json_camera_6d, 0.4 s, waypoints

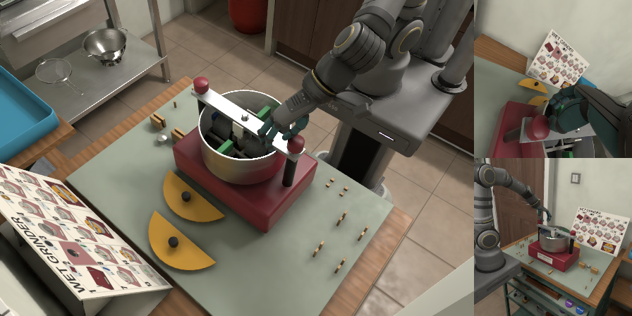R 93 -33 732, -1 59 81, -97 20 -15, 21, tips 5 37 98, 20 71 105, 5 72 105. Base. Camera 828, 0 -59 -81
{"arm": {"position": [0.093, -0.033, 0.732], "rotation": [0.247, 0.784, -0.570, -0.969, 0.196, -0.151], "gripper": 0.021, "thumb": [0.005, 0.037, 0.098], "index": [0.020, 0.071, 0.105], "middle": [0.005, 0.072, 0.105]}, "base": [0.000, 0.000, 0.000]}

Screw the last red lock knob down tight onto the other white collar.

{"arm": {"position": [0.111, -0.029, 0.739], "rotation": [0.669, 0.603, -0.435, -0.743, 0.543, -0.391], "gripper": 0.053, "thumb": [0.013, -0.001, 0.104], "index": [0.020, 0.068, 0.105], "middle": [0.005, 0.068, 0.105]}, "base": [0.000, 0.000, 0.000]}
